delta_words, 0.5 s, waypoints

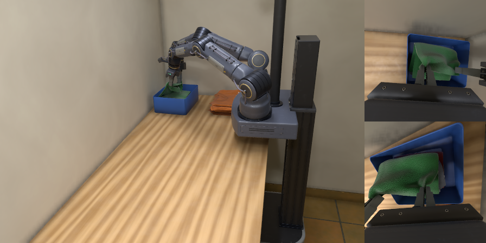R -51 647 2057, -1 97 -25, 48 23 85, 4. L -103 620 1934, -20 93 32, 36 -23 90, 4. Base. Camera 809, -2 41 91, 100 5 0

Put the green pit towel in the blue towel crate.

R right 3 down 9 near 2 tipnear 1 ccw 1 tipleft 1 close 4 L left 4 down 16 near 5 tipnear 1 cw 2 tipleft 2 close 1 B500500500
